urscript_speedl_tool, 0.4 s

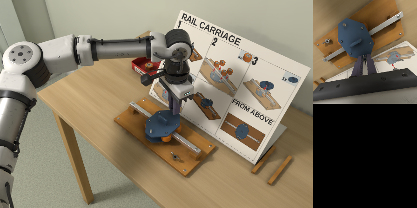R 53 667 640, 0 100 1, -49 -1 87, 13. Base. Camera 748, 0 71 70, 100 0 0

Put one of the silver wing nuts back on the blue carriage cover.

speedl(in_tool([0.000, 0.001, 0.025, 0.00, 0.00, 0.00]), a=5)
rq_move(255)
set_base([0.000, 0.000, 0.000])
